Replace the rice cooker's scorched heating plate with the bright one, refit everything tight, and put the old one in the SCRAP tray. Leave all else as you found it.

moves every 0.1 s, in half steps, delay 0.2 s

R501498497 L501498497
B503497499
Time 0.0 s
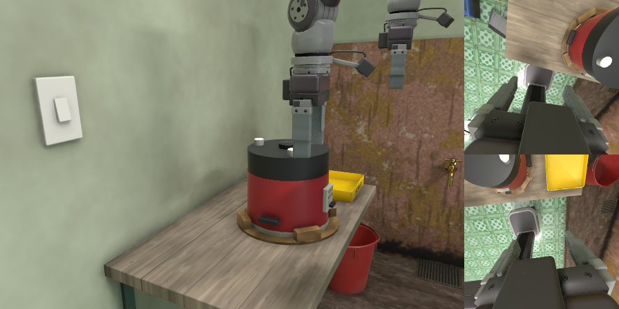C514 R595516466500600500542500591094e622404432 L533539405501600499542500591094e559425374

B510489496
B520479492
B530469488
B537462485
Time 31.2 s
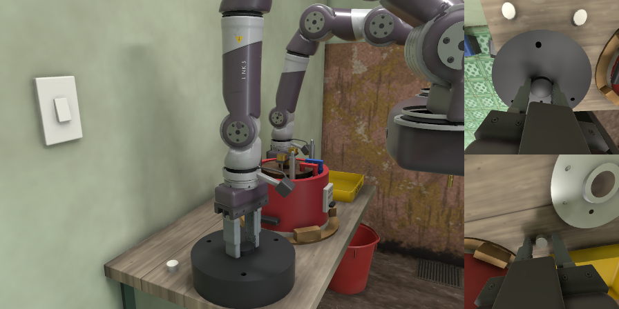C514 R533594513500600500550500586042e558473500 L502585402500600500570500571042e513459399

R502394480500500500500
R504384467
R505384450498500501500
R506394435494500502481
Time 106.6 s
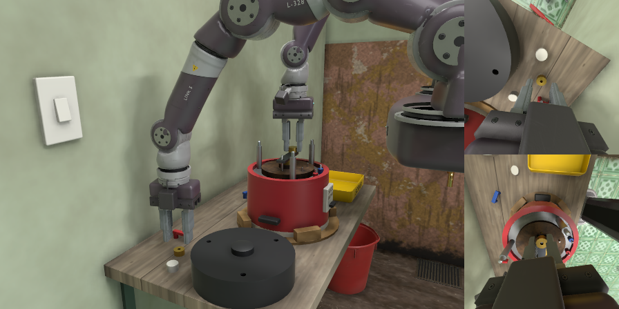C514 R535554470500600500600500494021e574439467 L468591423500600500403500525036e508478408

R502498499498386501500
R502498499500386500500
R502498499500386500500
R502498499497384499500
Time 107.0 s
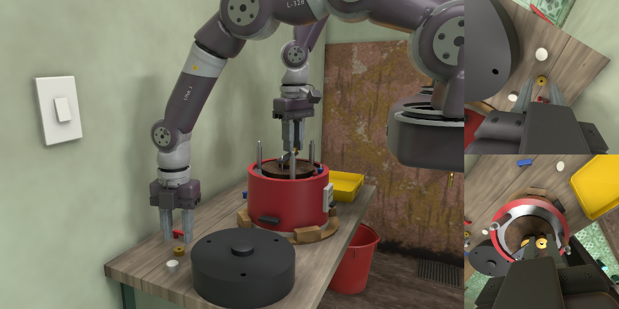C514 R535554470500600500571500570021e574439467 L468591423500600500403500525036e508478408

R502498499500384500500
R502498499500386500500
R502498499498386501500
R502498499498384501500
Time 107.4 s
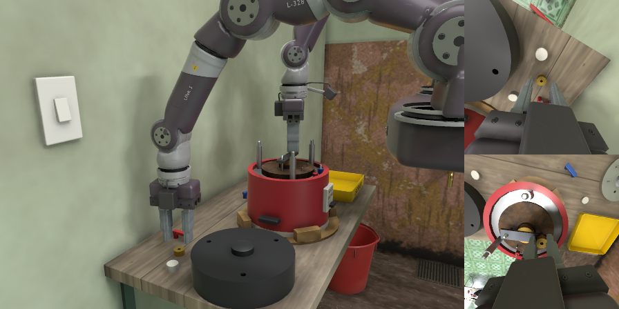C514 R535554470500600500496500600021e574439467 L468591423500600500403500525036e508478408

R502498499500386500500
R502498499500386500500
R502498499499386498500
R502498499499384498500
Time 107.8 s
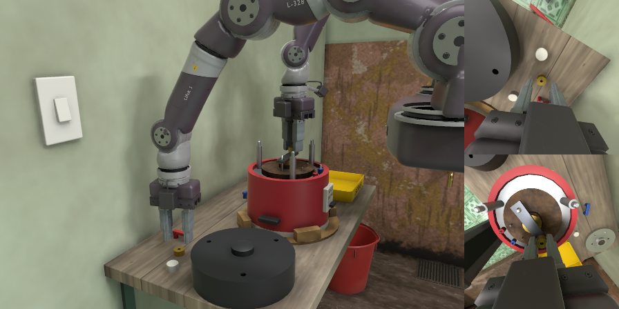C514 R535554470500600500423500564021e574439467 L468591423500600500403500525036e508478408

R502498499498384501500
R502498499498386501500
R502498499500386500500
R502498499500384500500
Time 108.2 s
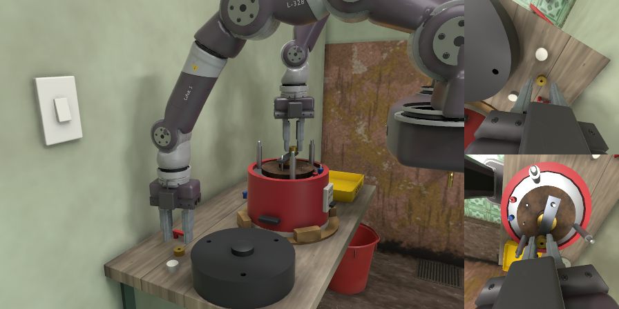C514 R535554470500600500401500485021e574439467 L468591423500600500403500525036e508478408

R502498499497384499500
R502498499497386499500
R502498499500394500500
R502498499500432500500
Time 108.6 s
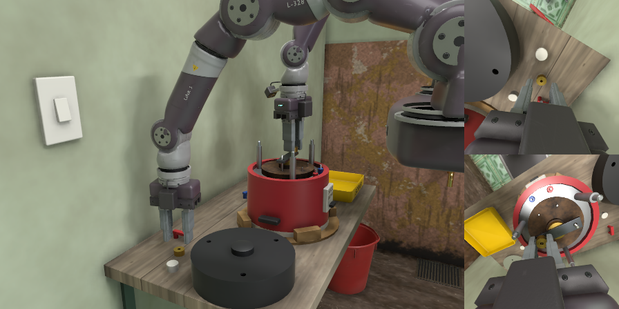C514 R535554470501600500445500417021e574439467 L468591423500600500403500525036e508478408

R502498499498474501500
hold
R502498499500500500500
hold
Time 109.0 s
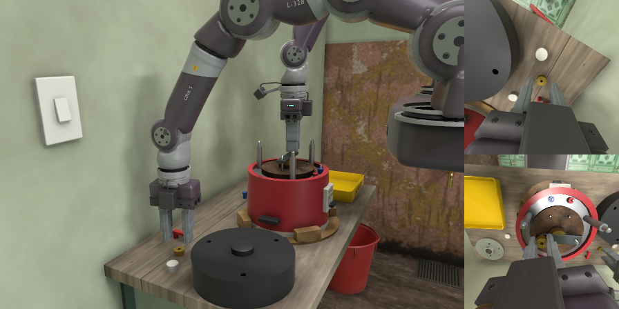C514 R535554470500600500472500404021e574439467 L468591423500600500403500525036e508478408

hold
R502498499500500500511
hold
hold
hold
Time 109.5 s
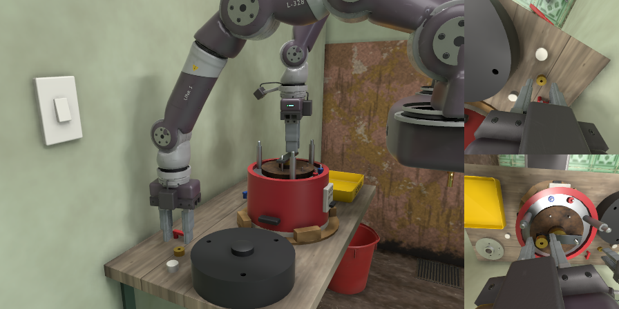C514 R535554470500600500472500404032e574439467 L468591423500600500403500525036e508478408

R504498501500508500500
R504498501500544500500
R503498501501582502500
R503498501501602502500
R502498499500608500500
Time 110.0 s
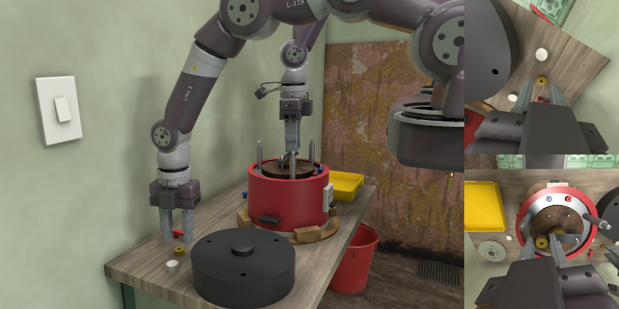C514 R535554470501600500453500412032e574439467 L468591423500600500403500525036e508478408

R502498499500608500500
R502500499500608500500
R503500501502608499500
R503498501502608499500
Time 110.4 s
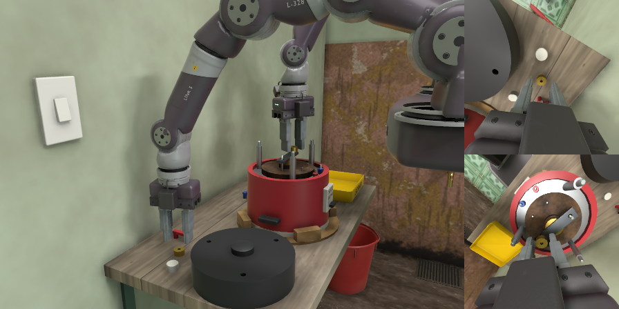C514 R535554470500600500404500470032e574439467 L468591423500600500403500525036e508478408

R502498499500608500500
R504498499500606500500
R503498501500606500500
R503498501500608500500
